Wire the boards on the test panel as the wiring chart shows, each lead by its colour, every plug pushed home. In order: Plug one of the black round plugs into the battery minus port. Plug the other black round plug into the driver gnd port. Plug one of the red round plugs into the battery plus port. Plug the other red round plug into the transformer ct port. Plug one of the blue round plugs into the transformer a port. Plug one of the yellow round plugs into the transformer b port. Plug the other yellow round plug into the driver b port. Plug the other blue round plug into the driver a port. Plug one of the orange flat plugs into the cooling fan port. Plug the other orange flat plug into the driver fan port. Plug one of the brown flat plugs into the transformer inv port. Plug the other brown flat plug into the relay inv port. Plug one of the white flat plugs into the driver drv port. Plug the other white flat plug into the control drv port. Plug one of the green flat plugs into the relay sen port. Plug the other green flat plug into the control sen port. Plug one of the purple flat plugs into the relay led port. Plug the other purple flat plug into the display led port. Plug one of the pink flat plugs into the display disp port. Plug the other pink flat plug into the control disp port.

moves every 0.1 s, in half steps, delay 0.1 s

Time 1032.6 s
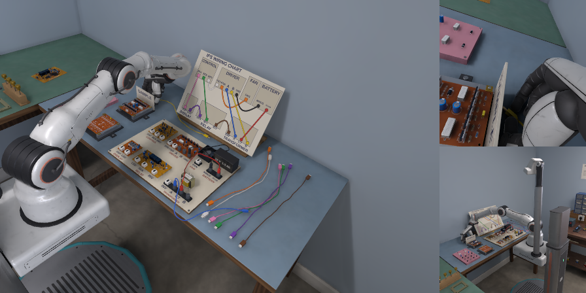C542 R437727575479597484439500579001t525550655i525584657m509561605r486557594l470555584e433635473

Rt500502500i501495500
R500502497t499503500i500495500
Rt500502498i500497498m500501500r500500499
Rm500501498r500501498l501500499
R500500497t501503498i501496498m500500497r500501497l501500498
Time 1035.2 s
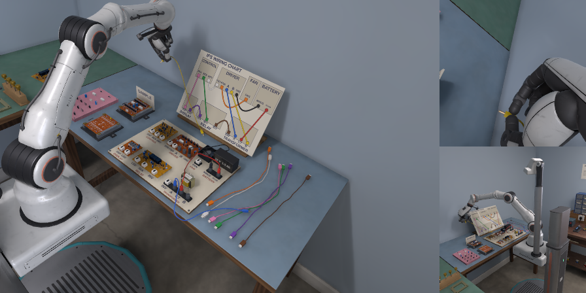C542 R457668581536592513446509584000t525554655i526578657m509562598r486558587l470557578e417593450

R514430463509504482500
R512434467507502484500t502513494i502488493l501501499
R512438470507502484500
R511446473509502485500t502514493i503487492m500500499r499500499
R510448474507502487500
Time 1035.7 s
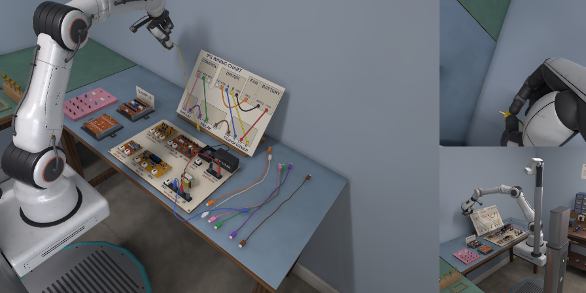C542 R461651574549585519449510586000t525554655i526577657m509562597r486559586l470557578e412584439

R510454477507502489500t502515492i503485492m500500498r500500498l500500499
R508456478507500489500
R510458477507500489500t502516491i499484490l500500499
R508458478507502489500t503517490m500500499r500501499
R508460478507502489500
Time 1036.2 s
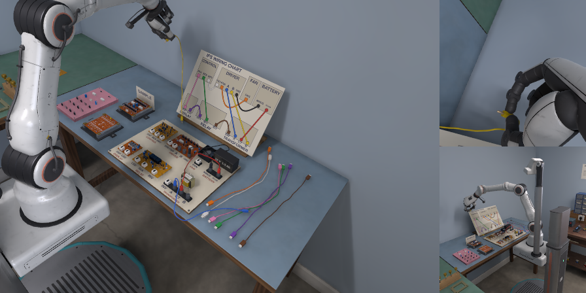C542 R464639568559577525451509587000t524554655i532576657m509562595r486559584l469557576e409579429

R508460478507502489500t505518490i502483489l501501499
R509460480507502489500m500500499r499500499
R508458478507502489500t505519489
R510454477508502491500
R511448473510500487500t506521488i504482488r500501499
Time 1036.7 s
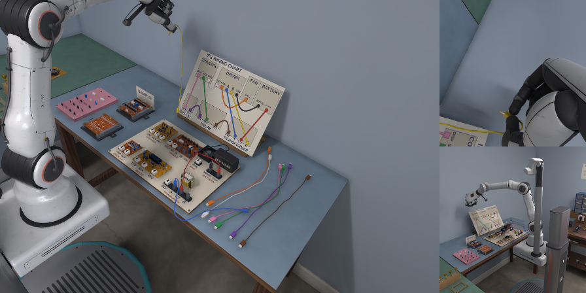C542 R466628564566569529454508588000t523554655i526577657m510563593r486559583l469558575e405575421

R515432465513502481500i504481488m500501499r500501498l500500499
R516416456516502479500i504481487m500501498
R519410451518504478500t506522487i504480487
R528414446517504476500t506523487i504480486
R537426434515506477500i504479486l501500499
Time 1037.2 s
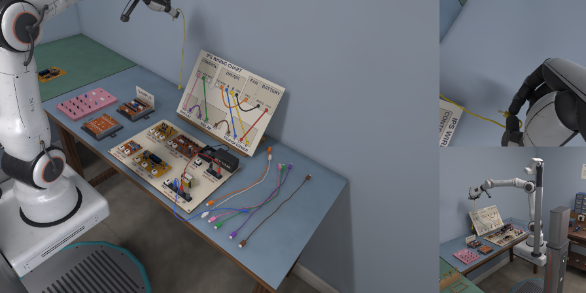C542 R471608555577553536456503590000t524554655i527577657m510563591r486560582l469558574e400572407

R546442424514508479500
R551464417509510480500t506524486i504478485r500501499
R559480411506514479500
R561490410505514481500t507525485i505477484m500500499
R562496408502514480500
